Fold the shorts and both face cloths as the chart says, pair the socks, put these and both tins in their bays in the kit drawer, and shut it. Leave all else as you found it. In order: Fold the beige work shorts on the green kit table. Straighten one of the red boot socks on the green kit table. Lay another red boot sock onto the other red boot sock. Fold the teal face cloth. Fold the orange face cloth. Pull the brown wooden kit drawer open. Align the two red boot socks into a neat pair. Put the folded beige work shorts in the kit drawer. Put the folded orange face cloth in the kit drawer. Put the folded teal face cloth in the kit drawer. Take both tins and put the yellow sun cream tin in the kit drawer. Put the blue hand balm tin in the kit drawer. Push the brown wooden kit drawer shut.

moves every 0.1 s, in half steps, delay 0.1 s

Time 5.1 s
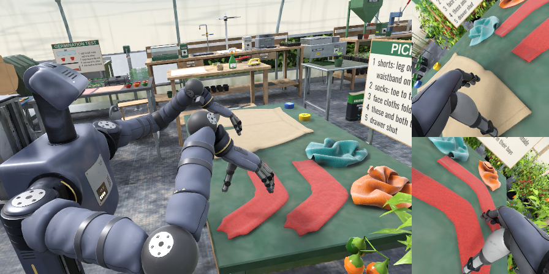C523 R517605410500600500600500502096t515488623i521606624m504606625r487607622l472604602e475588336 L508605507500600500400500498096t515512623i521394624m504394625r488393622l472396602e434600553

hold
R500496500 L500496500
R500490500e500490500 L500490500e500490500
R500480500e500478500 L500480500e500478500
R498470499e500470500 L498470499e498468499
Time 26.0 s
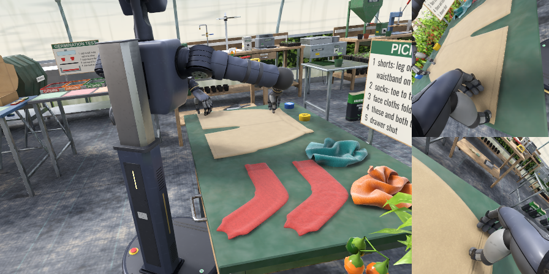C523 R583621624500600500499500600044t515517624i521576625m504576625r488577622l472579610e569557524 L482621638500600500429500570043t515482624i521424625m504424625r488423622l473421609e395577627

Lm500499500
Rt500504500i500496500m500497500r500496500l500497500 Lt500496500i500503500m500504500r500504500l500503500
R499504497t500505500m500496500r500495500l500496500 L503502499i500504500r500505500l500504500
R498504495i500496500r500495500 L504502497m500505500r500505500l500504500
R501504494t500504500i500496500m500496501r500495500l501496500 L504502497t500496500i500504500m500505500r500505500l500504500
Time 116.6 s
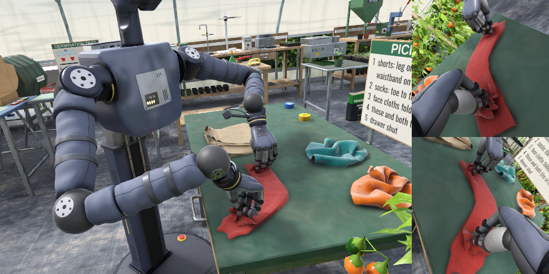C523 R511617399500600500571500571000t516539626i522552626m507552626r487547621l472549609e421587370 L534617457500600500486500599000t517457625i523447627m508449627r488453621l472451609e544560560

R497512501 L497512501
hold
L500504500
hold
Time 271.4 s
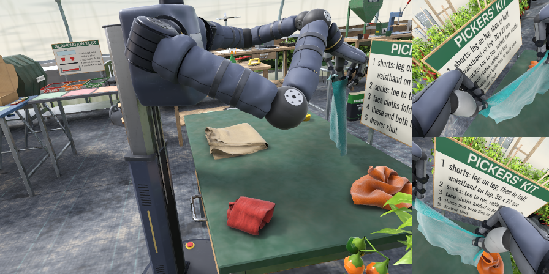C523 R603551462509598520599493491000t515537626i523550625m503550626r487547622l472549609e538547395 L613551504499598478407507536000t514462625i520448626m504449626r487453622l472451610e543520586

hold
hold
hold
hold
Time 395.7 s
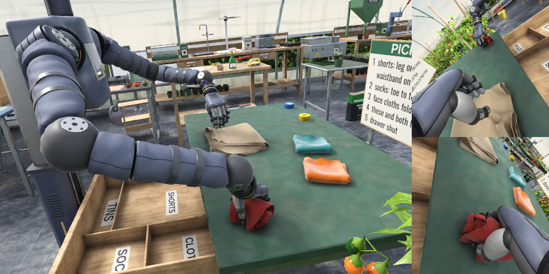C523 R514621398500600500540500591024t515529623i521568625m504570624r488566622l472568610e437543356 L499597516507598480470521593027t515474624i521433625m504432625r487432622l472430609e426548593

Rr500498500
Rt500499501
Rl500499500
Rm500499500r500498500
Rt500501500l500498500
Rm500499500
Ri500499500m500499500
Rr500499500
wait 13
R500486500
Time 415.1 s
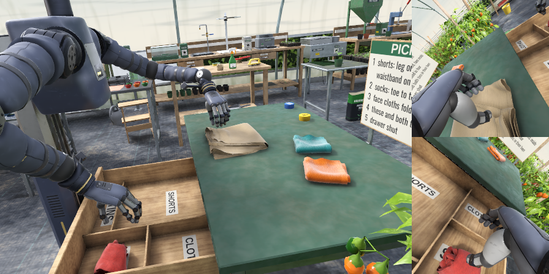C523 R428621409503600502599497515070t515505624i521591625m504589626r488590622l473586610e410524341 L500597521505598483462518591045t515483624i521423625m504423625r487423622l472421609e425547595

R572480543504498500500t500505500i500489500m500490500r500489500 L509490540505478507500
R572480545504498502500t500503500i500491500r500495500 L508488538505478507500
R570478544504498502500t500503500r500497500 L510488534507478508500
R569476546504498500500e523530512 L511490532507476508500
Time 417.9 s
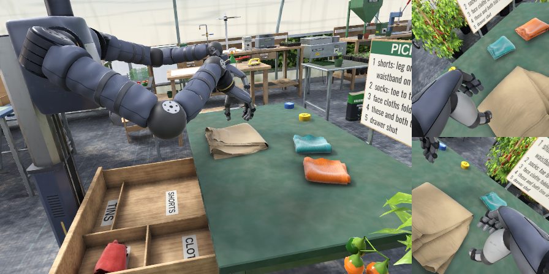C523 R521581493488598516595506531046t515516625i521578626m504577626r488578622l473580609e470551404 L527576554491598482401493515046t515484624i521423625m504423625r487422622l472420609e433532597

R558470558504498502500 L527484509499488502500
R557472556502498501500 L529484510499486502500
R555474555501498503500 L529484510497486501500
R555474552 L526486506497488501500
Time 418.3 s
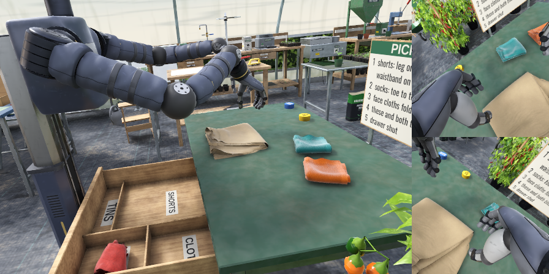C523 R534575506486598517594508533046t515516625i521578626m504577626r488578622l473580609e476544420 L533572557491597479400492505046t515484624i521423625m504423625r487422622l472420609e437531594

R550476547502498501500 L523486507499488502500
R538480537 L518488504499490502500
R526488524 L513492502500494500500
R514494512 L507496499
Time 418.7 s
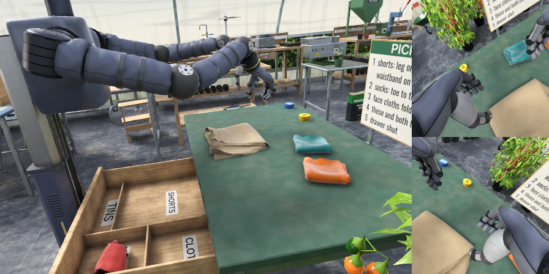C523 R544570516484597518593509535046t515516625i521578626m504577626r488578622l473580609e478535435 L538570558492597477400491497046t515484624i521423625m504423625r487422622l472420609e441529591

hold
hold
hold
R498502499502500501500
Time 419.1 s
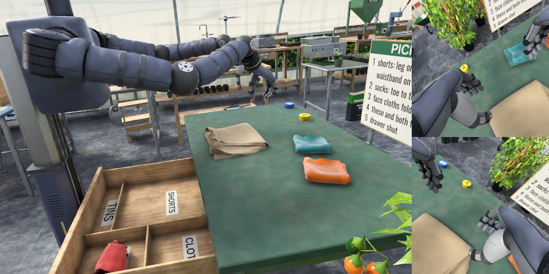C523 R545569516484597518594509534046t515516625i521578626m504577626r488578622l473580609e478533438 L539569558492597478400491496046t515484624i521423625m504423625r487422622l472420609e441529591

R498508499e502504496 L500506500e499502502
R500518500e502514496 L500518500e499514502
R500530500e500530500 L500530500e499530502
R500542500e500540500 L500542500e500540500
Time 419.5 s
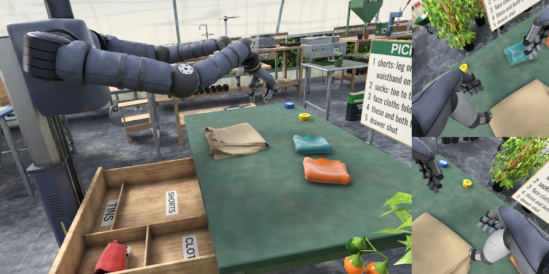C523 R545572516484597518593509534046t515516625i521578626m504577626r488578622l473580609e479535437 L539572558492597478400492496046t515484624i521423625m504423625r487422622l472420609e441530591

R500550500e498546499 L500552500e498546499
R500550500e498546499 L500550500e498546499
R500542500e500542500 L500542500e500542500
R500538500e500540500 L500538500e500540500
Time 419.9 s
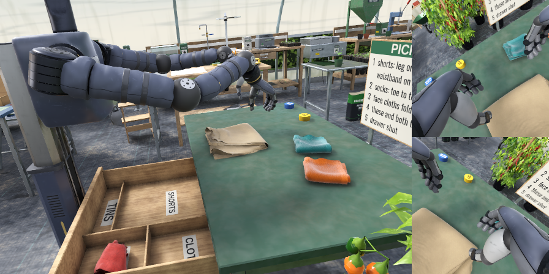C523 R545583517484597518593509534046t515516625i521578626m504577626r488578622l473580609e478545437 L539583558492597478400491496046t515484624i521423625m504423625r487422622l472420609e441540591

R498538499e500540500 L498538499e500540500
R498540499e500540500 L498538499e500540500
R500536500e500538500 L500536500e500538500
R500540500e500540500 L500540500e500538500
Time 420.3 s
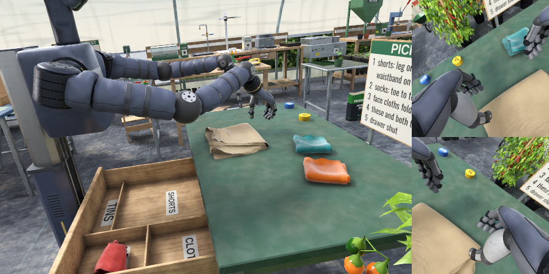C523 R545592516484597518593509534046t515516625i521578626m504577626r488578622l473580609e478554437 L539592558492597478400491496046t515484624i521423625m504423625r487422622l472420609e441549591

R500538500e500540500 L500538500e500538500
R500538500e500540500 L500538500e500540500
R500540500e500540500 L500540500e500540500
R500540500e500540500 L498538499e500540500
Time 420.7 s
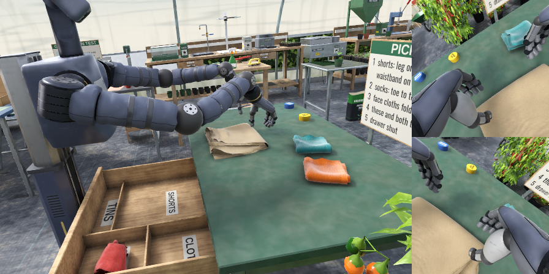C523 R545601516484597518593509534046t515516625i521578626m504577626r488578622l473580609e478562437 L539601558492597478400491496046t515484624i521423625m504423625r487422622l472420609e441558591

R500532500e501538498 L498532499e500538500
R498520499e503530499 L500522500e502530501
R498510499
hold
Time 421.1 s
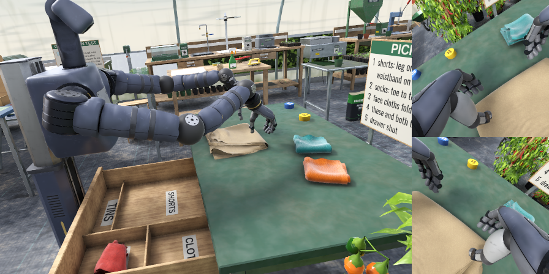C523 R545607516484597518593509534046t515516625i521578626m504577626r488578622l473580609e479570437 L539607558492597478400491496046t515484624i521423625m504423625r487422622l472420609e441566591

L499500497
hold
hold
R504506500500502500500 L504508502
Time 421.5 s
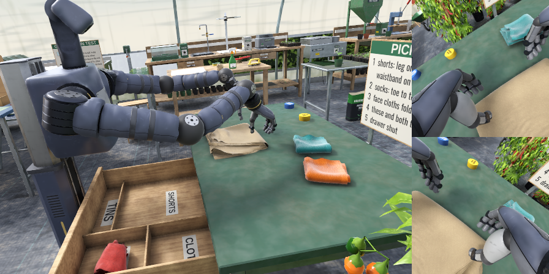C523 R545607516484597518593509534046t515516625i521578626m504577626r488578622l473580609e479571437 L539607558492597478400491496046t515484624i521423625m504423625r487422622l472420609e441566591

R509512500500504500500 L505514503500498500500
R511520501498506499500 L508520502
R511528501498506499500 L508526502497498501500
R509532500500508500500e498502504 L508532502
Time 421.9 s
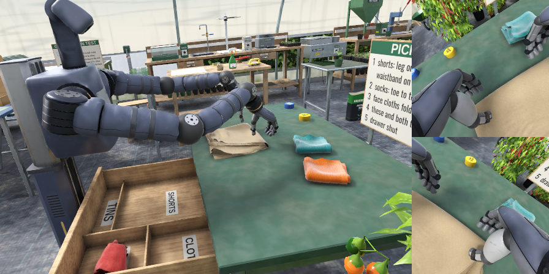C523 R546610517485597518595509531046t515516625i521578626m504577626r488578622l473580609e478571439 L540610558492597477400491496046t515484624i521423625m504423625r487422622l472420609e442567590

R505534498500508500500e501500498 L504534500500498500500
R503532499e498504499 L500534500
R498530499 L497530501
R496524500 L496524500
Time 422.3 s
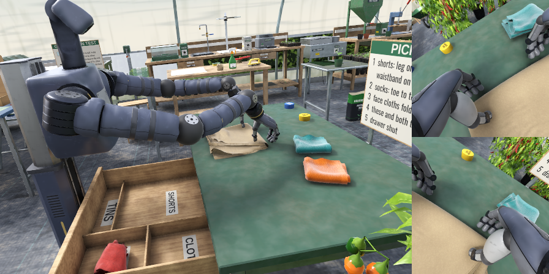C523 R548617517485597519596509527046t515516625i521578626m504577626r488578622l473580609e478572440 L541617559492597476401491494046t515484624i521423625m504423625r487422622l472420609e442570588

R496516500 L496518500
R498508499
Rm500501500 L498506499
hold
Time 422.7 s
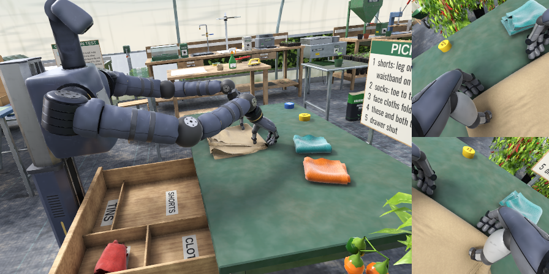C523 R547620517486597519596508527046t515517624i521578626m504577625r488578622l473580609e477573440 L540620558493597477401491494046t515483624i521423625m504423625r487422622l472420609e442572588

hold
R496506498t500505500i500494500m500495500r500495500l500495500 L496506500t500494500i500505500m500505500r500505500l500506500
R495506497 L494506499
R495506497t500505500i500494500m500495500r500495500l500495500 L494506499i500505500m500505500r500505500l500506500
R495506497499500502500t500504500i500493500m500495500r500495500l500495500 L494506499499500502500t500496500i500504500m500505500r500505500l500506500
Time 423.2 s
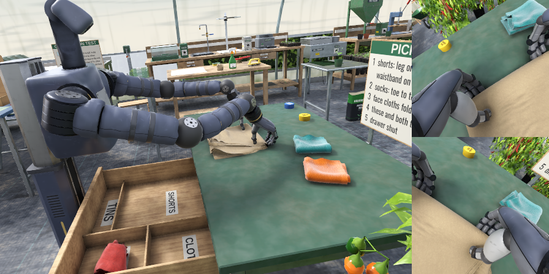C523 R546620516486597519596508528037t515520625i521572626m504573625r488574622l473575609e477574439 L540620558493597477401491494037t515479624i521427625m504427625r487426622l472426609e441572589

R495506497t500504500i500493500m500495500r500495500l500495500 L494506499t500496500i500504500m500505500r500505500l500506500
R495506497501500503500t500504500i500493500m500495500r500495500l500495500 L494506499500500504500t500496500i500504500m500505500r500505500l500505500
R494506499t500505500i500493499m500495500r500495500l500495500 L494506499t500496500i500505500m500505500r500505500l500505500
R494506499499500502500t500505500i500492499m500495500r500495500l500495500 L494506499t500496500i500505500m500505500r500505500l500505500
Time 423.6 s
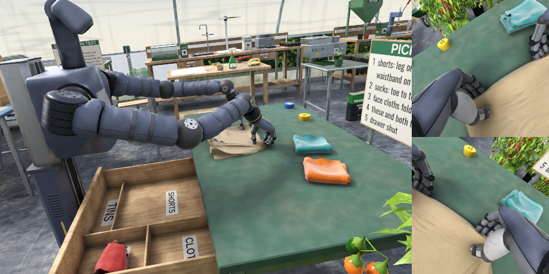C523 R545620516485597519596509528027t516524625i521566626m504567625r488568622l473569609e477574438 L538620558491597477401490494029t515475624i521431625m504432626r487432622l472432609e441572589

R495506497t499505500i500492500m500495500r500495500l500495500 L493508501t500496500i500505500m500506500r500505500l500505500
R495506497498500504500t499506500i500493500m500494500r500495500l500495500 L493508501499500502500t500495500i500505500m500506500r500506500l500505500
R495506497t499507499i500492499m500494499r500495500l500495500 L493508501t500495500i500506500m500506499r500506500l500505500
R495506497t499508499i500490498m500494499r500495500l500495500 L491508500t500494500i500506500m500507499r500506500l500505500
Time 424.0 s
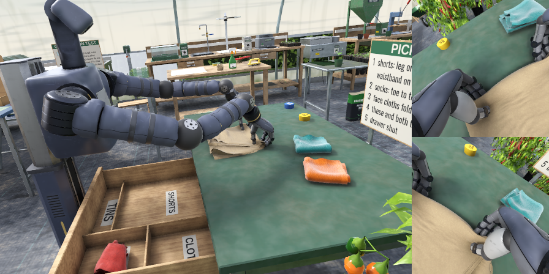C523 R544620516483597519595511528019t516527625i521561627m504562626r488561622l472563609e477575437 L537620558491597476401489495022t515474625i521436626m504437626r487437622l472439609e440572590

R493508496t499503499i500495498m500494499r500495500l500495500 L490508502501498503500t499498499i500507499m500507499r500507499l500505500
R493508496499500502500i500497499m500495500r500495500l500495500 L492510503i500508499m500507499r500507499l500505500
Rm500495500r500494500l500495500 L495510502501500503500i500508499m500508499r500507499l500505500
Rm500494499r500494500l500495500 Li500507499m500507499r500506499l500505500
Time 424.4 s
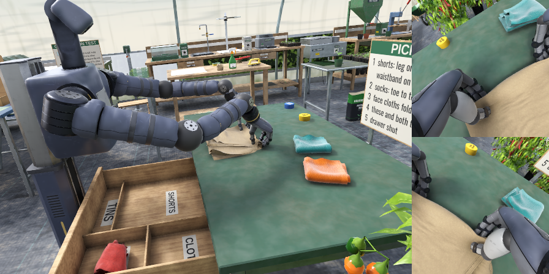C523 R543620516483597519595511528015t516528625i521558626m504557626r488555622l472557609e477575436 L536620558490597476401489494020t516476625i521441626m504442626r487444622l472445609e439572590

Rm500493499r500494500l500495500 Li500508499m500507499r501506499l501505500
Rm500493499r500494499l500495500 Li500508499m501508499r501506500
Rm500493499 Li500508499m501508499r501506500
Rt500509498i499495498m500497498r500498499 Lt499492499i499505498m500503498r500505499l500501500
